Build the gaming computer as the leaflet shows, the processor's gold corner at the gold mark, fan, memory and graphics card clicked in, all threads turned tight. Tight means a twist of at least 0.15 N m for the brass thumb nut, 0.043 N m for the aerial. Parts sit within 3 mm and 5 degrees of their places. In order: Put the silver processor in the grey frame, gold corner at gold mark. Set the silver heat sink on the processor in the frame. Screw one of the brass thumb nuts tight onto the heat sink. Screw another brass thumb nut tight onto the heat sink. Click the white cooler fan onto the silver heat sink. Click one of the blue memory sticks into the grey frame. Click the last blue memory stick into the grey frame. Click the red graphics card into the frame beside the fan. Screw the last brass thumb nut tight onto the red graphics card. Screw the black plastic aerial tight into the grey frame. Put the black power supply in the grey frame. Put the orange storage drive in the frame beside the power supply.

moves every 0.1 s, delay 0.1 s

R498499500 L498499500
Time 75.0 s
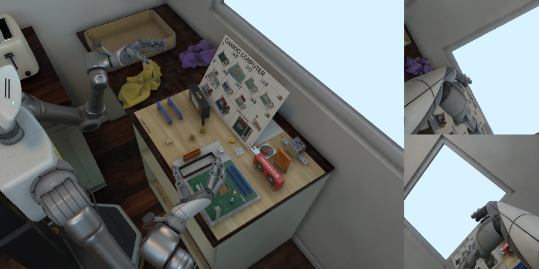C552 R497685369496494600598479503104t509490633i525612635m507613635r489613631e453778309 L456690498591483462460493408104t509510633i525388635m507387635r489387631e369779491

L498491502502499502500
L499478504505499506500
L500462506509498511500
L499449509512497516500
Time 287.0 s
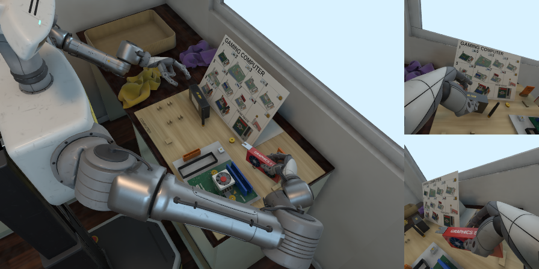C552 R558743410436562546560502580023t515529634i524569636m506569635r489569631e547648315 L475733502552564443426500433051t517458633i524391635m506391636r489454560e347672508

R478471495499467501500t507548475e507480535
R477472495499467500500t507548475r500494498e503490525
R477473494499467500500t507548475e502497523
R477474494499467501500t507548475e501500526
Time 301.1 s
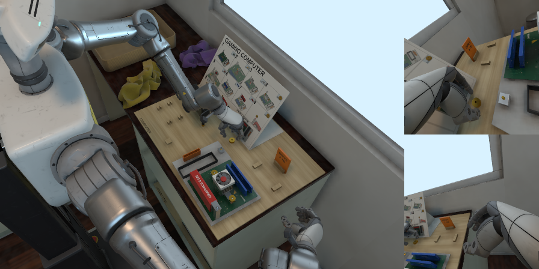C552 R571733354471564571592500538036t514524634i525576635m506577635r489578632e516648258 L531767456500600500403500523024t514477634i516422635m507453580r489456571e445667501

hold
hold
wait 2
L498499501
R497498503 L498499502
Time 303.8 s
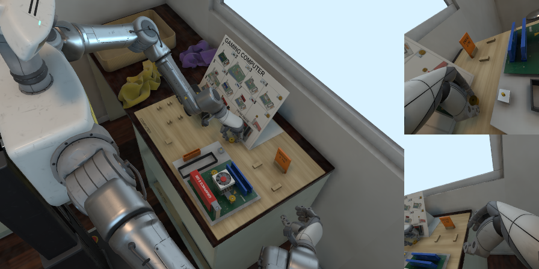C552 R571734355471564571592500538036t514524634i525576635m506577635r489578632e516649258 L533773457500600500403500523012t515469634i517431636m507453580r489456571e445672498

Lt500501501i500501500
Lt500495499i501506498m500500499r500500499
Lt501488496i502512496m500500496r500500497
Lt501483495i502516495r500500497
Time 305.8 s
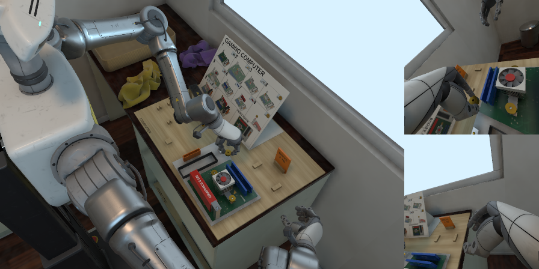C552 R571734355471564571592500538036t514524634i525576635m506577635r489578632e516649258 L525746418500600500403500523009t516467634i517433635m507452568r489453560e456661494

L485485440500501500500t501484495e526504469
L486490439t501484495e526508464
L486495439t501484495e524513459
L486498440500501500500t501484495e522514456
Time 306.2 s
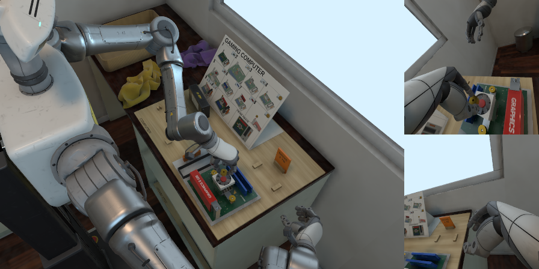C552 R571734355471564571592500538036t514524634i525576635m506577635r489578632e516649258 L519742393500600500403500524009t516467634i517433635m507452568r489453560e466664479

L486500443t501484495e518514457
L488502450t500484495e514514460
L491505465t500484495e508512470
L494507481t500484495e503510482
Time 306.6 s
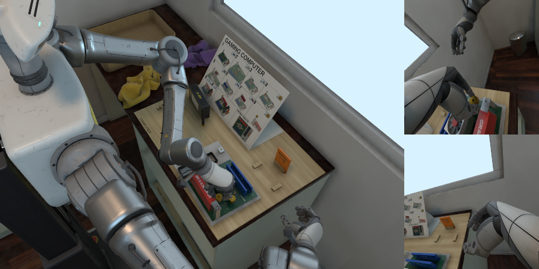C552 R571734355471564571592500538036t514524634i525576635m506577635r489578632e516649258 L515743372500600500403500525009t516467634i517433635m507452568r489453560e472670463

L497505493t500484495e501506492
Lt500484495e500503497
L498499500t500484495
Lt500484495
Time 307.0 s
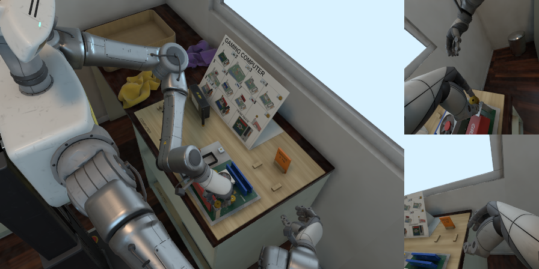C552 R571733355471564571592500538036t514524634i525576635m506577635r489578632e516649258 L514745370500600500403500525009t516467634i517433635m507452568r489453560e472672461

Lt500484495
Lt500484495
L499499501t500484495
Lt500484495
Lt500484495
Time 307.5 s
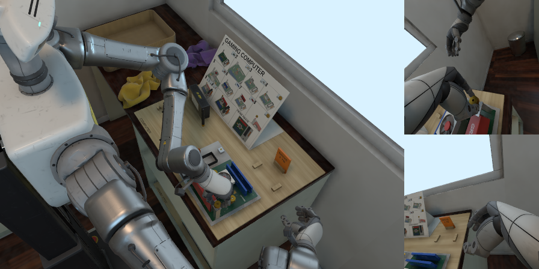C552 R571733355471564571592500538036t514524634i525576635m506577635r489578632e516649258 L514745370500600500403500525009t516467634i517433635m507452568r489453560e472672461

Lt500484495
L498500500499500499500t500484495
L498502501t500484495
L497504502498500499500t500484495
L498504502t500484495
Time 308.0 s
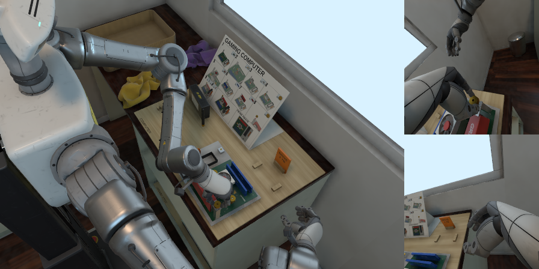C552 R571733355471564571592500538036t514524634i525576635m506577635r489578632e516649258 L514746370501600499403501525009t516467634i517433635m507452568r489453560e471673462

L498504501t500484495
L498504500t500484495
L499504499t500484495
L499499500t500484495
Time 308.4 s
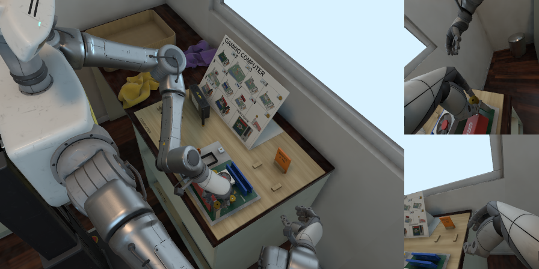C552 R571733355471564571592500538036t514524634i525576635m506577635r489578632e516649258 L514747370501600498403502525009t516467634i517434635m507452568r489453560e471675462

Lt500485496
Lt500484495
Lt500484495
Lt500484495
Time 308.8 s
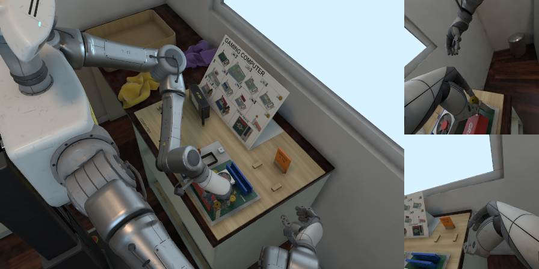C552 R571734355471564571592500538036t514524634i525576635m506577635r489578632e516649258 L514747370501600498403502525009t516467634i517433635m507452568r489453560e471675462

Lt500484495
Lt499484495
Lt499484495
L499500501501501499500t499484495i503517494
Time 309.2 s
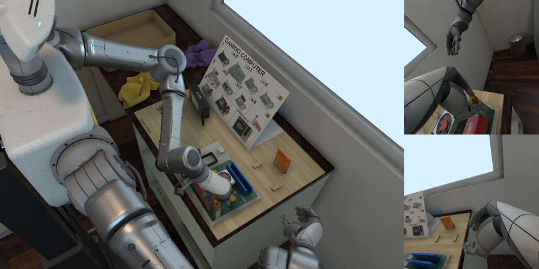C552 R571733355471564571592500538036t514524634i525576635m506577635r489578632e516649258 L514747370501600498403502525009t516467633i517433635m507452568r489453560e471675462

L498500501t499484495
Lt499484495
L497499500t499484495
Lt499485495
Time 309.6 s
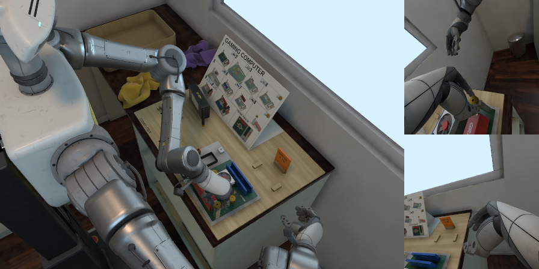C552 R571734355471564571592500538036t514524634i525576635m506577635r489578632e516649258 L514747370502600499403502526009t516467633i517433635m507452568r489453560e471674462

L497500499t499485495
Lt499485495
L498499499t499485496
L499499499t499485496
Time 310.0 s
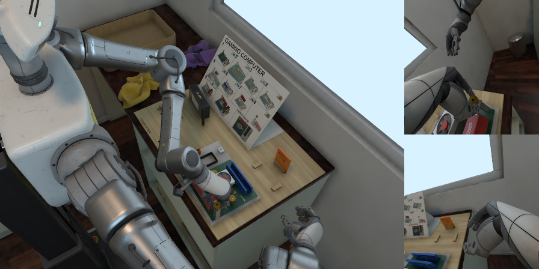C552 R571733355471564571592500538036t514524634i525576635m506577635r489578632e516649258 L514747370502600499403502526009t516467633i517433635m507452568r489453560e471675462

L500500500t499485496
L500500502t499484495
Lt499484495
L498499502t499484495
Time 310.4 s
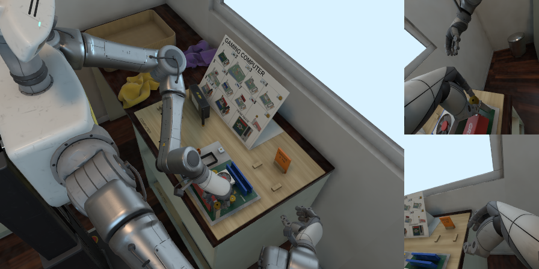C552 R571734355471564571592500538036t514524634i525576635m506577635r489578632e516649258 L514748370502600499403502526009t516468634i517434635m507452568r489453560e471675462

L497498502t499484495
L496499501t499484495
L496499499t499485495
L496499498t499485496
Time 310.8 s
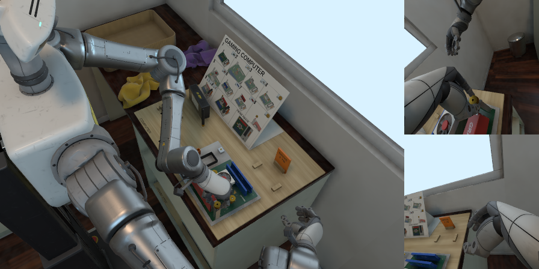C552 R571734355471564571592500538036t514524634i525576635m506577635r489578632e516649257 L514748370502600499403502526008t516467633i517433635m507452568r489453560e470675462

L497499499t499486496
L498499500t499486496
L499501501t499486496
L499502501t499485496
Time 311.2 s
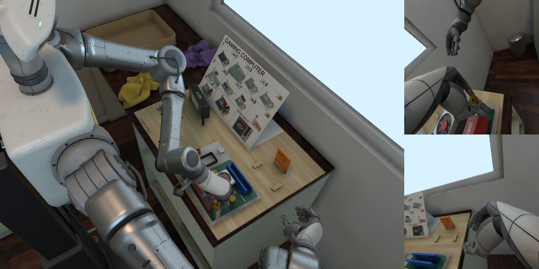C552 R571734355471564571592500538036t514524634i525576635m506577635r489578632e516649257 L514748370502600499403502526009t516467634i517433635m507452568r489453560e470675462

L498503500t499485495
L498503500t499485495
L498503500t499485495
L498502500t499486496
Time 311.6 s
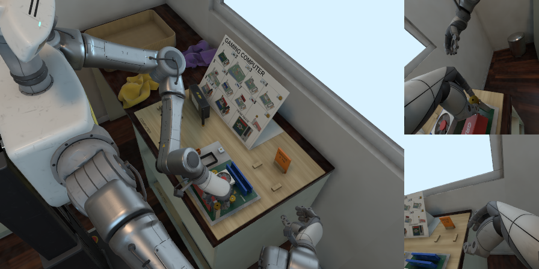C552 R571734355471564571592500538036t514524634i525576635m506577635r489578632e516649258 L514749370502600499403502526008t516467633i517433635m507452568r489453560e470676462

L498501500t499486496
Lt499486496
Lt499486496
L498499500t499486496
Lt499486496
Lt499485496
Lt499485496
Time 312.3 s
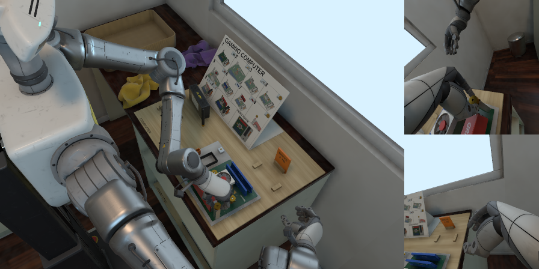C552 R571733355471564571592500538036t514524634i525576635m506577635r489578632e516649258 L514749370502600499403502526010t516468634i517431636m507452568r489453560e470676462

Lt498485496
Lt498485495
Lt499492498i502510497
Lt500499500i500501500
Lt500501500i500499500
hold
Lt500501500i500500499
Lt500501500i500500499
Lt500503500i500498500
L498499501
Lt500501500
Li500499500m500501506r500502505
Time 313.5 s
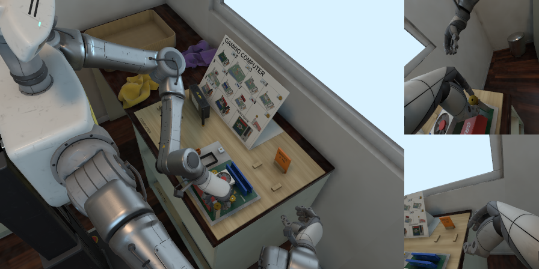C552 R571733355471564571592500538036t514524634i525576635m506577635r489578632e516649258 L514749370502600499403502526015t515471634i517429635m507452568r489453560e470676462

Lr500503507
Lt500501500m500500507r500503507
Lm500502505r500501506
L496499505500500501500m500502504
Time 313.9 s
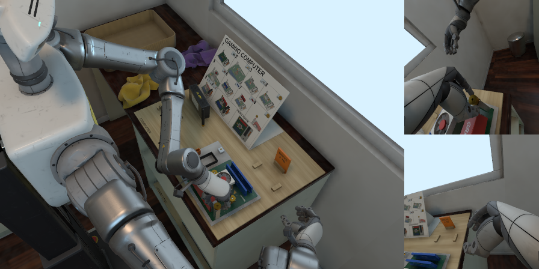C552 R571734355471564571592500538036t514524634i525576635m506577635r489578632e516649258 L514749370502600499403502526015t515471634i517428635m507453575r489457568e470676462

L491500514m499501503
L489500513501499501500r500500501
L492500499m500499502
L494500483
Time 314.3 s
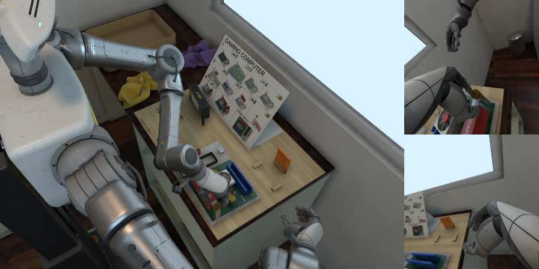C552 R571733355471564571592500538036t514524634i525576635m506577635r489578632e516649258 L511750374501600500403501525017t515471634i516423636m507454579r489457571e468677465

L491500476i500506499m500499501e506504480
L495499477500501501500i501510499
L514499484i501512498
L524499496i501505499
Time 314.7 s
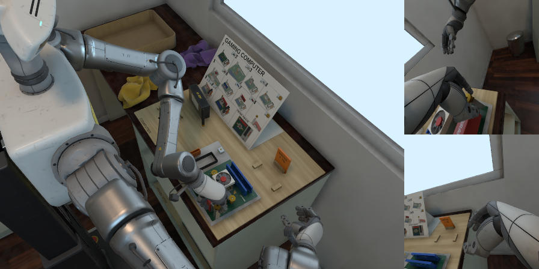C552 R571734355471564571592500538036t514524634i525576635m506577635r489578632e516649257 L511750365500600500403500525015t515472634i516428635m507453580r489457571e471677457

L515499510i500499500
L505499520i500497501e498494514
L507499524t500498500e498492516
L503499522t501494500e497494516
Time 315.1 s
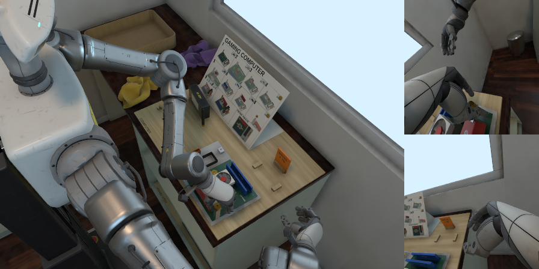C552 R571733355471564571592500538036t514524634i525576635m506577635r489578632e516649258 L517750369499600500403499525020t514477634i517428635m507453580r489457571e471675461

L484499516t501492500e493501516
L473499505t501496500e493505510
L482499491t500500499e499506495
L491499480t500501500e505505483
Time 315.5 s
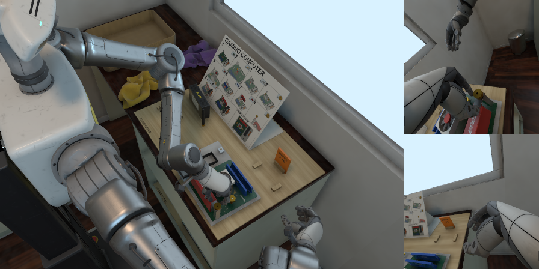C552 R571734355470564571592500538036t514524634i525576635m506577635r489578632e516649258 L512750374500600500403500525014t515470634i516426636m507453580r489457571e469676465

L490499476i501503499e505506480
L495499478t500501500i502508498e505504481
L514499484i501510498e507498482
L524499495e507494489
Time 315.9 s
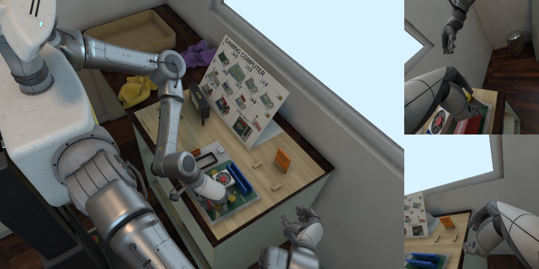C552 R571734355471564571592500538036t514524634i525576635m506577635r489578632e516649257 L511750365499600500403500525015t515471634i517427635m507453580r489457571e471677457

L515499510i500500501e502494504
L506499520e498495515
L507499524t500499500e497494517
L502500523t501494500e496496516
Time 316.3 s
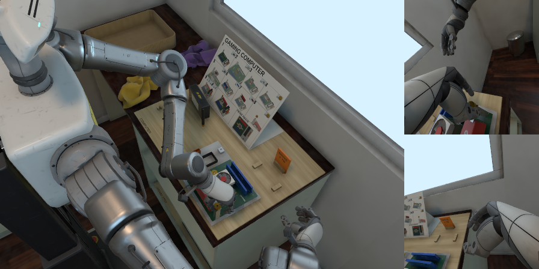C552 R571733355471564571592500538036t514524634i525576635m506577635r489578632e516649258 L517750369499600500403499525021t514477635i517427636m507453580r489457571e471675461

L484499516t501492500e492501516
L474499505t501496500e493505509
L482499491t500500499e499505495
L491500480t500501500e505505483
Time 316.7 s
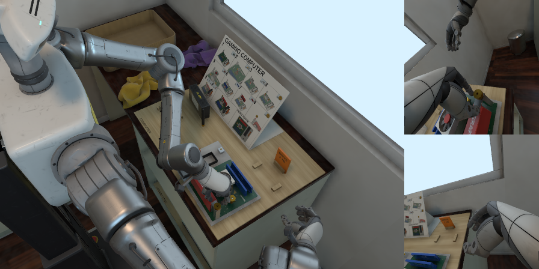C552 R571734355470564571592500538036t514524634i525576635m506577635r489578632e516649258 L512750374500600500403500525015t515470635i516425636m507453580r489457571e468676465

L490499475i501504499
L496499478i502509498
L514499485i501510498
L524499496i500503500
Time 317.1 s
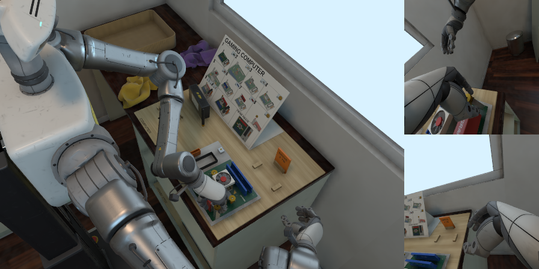C552 R571734355471564571592500538036t514524634i525576635m506577635r489578632e516649257 L511750365499600500403500525015t515471635i517427635m507453580r489457571e471678457

L515499510i499499501
L506499520e499493514
L507499524e498492516
L502499523t501494499e497494516
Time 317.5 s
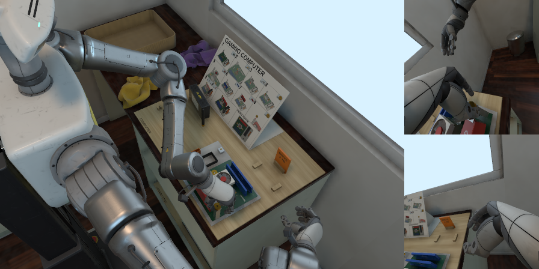C552 R571733355471564571592500538036t514524634i525576635m506577635r489578632e516649258 L517750369499600500403499525021t514477635i516427636m507453580r489457571e471675461

L484499516t501492498e493501516
L474500505t501496499e493505510
L482499491t500500499
L491499481t500501500
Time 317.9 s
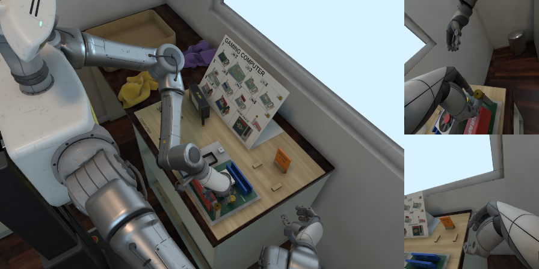C552 R571734355470564571592500538036t514524634i525576635m506577635r489578632e516649258 L512750374500600500403500525014t515470634i516426636m507453580r489457571e468677465

L490499476
L495499478t500501501i502508499
L514499484i502511498e508497482
L524499495i501505499e509492488
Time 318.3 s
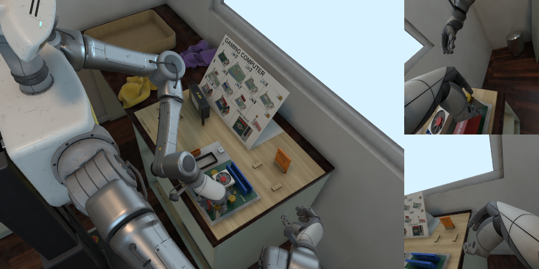C552 R571734355471564571592500538036t514524634i525576635m506577635r489578632e516649257 L511750365499600500403499525016t515472634i516426636m507453580r489457571e471678457

L515499510i499500500
L506499520i499498500
L507499524
L510499521t501494499
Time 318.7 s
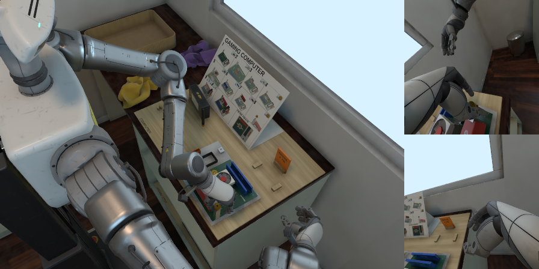C552 R571733355471564571592500538036t514524634i525576635m506577635r489578632e516649258 L517750369499600500403499525021t514478635i516428635m507453580r489457571e470676461

Lt501492498
Lt501495499
L499499499t500499500
hold
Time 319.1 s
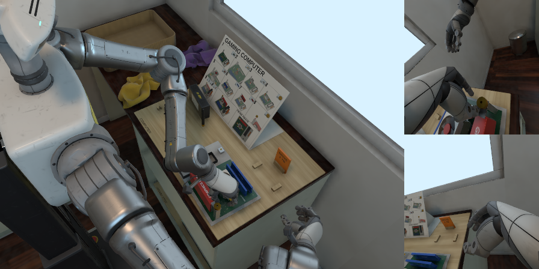C552 R571734355470564571592500538036t514524634i525576635m506577635r489578632e516649258 L519750373499600500403499525015t515471634i516427635m507453580r489457571e470675463

Lt500499500
Lt500499500
L491499502
L475500506e494503510
